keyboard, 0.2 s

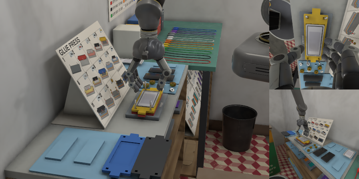R 46 526 1279, 0 100 0, -97 0 23, 57, tips 0 -42 176, 30 38 179, 0 38 179, -30 37 178. Base. Camera 616, 0 39 92, 100 1 0

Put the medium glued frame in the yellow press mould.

> f6 w1 x22 thumb 0 7 0 index 0 -8 0 middle 0 -8 0 ring 0 -8 0
